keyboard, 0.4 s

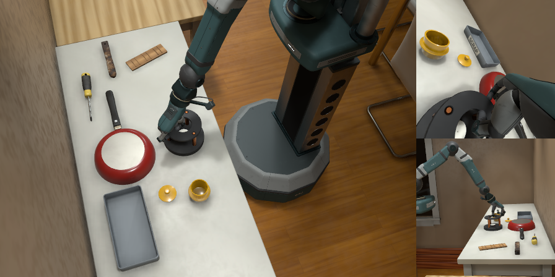R -97 1216 720, 1 100 10, -71 8 -70, 13, tips 18 27 108, 17 69 107, 5 40 64. Base. Camera 1293, 1 87 50, 100 -2 0

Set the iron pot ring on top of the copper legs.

> d1 f2 z3 thumb 0 -19 8 index -3 15 5
